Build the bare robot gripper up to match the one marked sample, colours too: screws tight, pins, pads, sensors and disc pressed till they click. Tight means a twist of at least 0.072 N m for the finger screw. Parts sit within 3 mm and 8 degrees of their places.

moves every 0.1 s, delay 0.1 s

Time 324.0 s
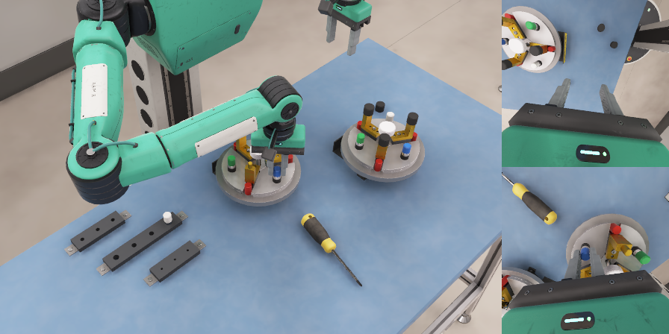C548 R516756471500600500400500506017e432709432 L555723540499600500434500575056e609663616

R499499501
hold
hold
R498497501
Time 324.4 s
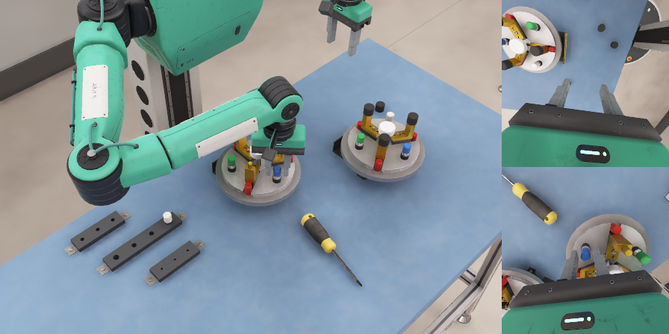C548 R516756471500600501400500506028e432709432 L555723540499600500434500576056e609663616

R499492500
R499485500
R497472499
R491462495
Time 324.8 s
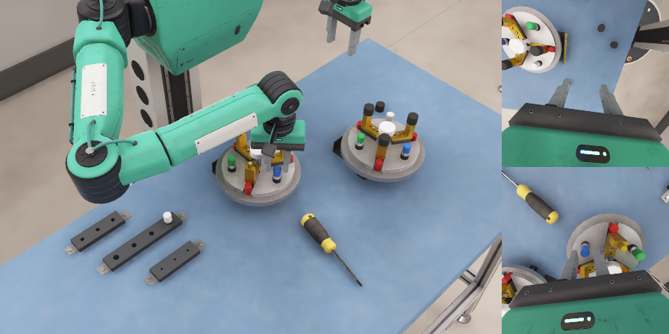C548 R516751471500600501400500506028e432707432 L555723540499600500434500575056e609663616

R477465485
R463477476500500500506
R454494470e446495500
R449510469
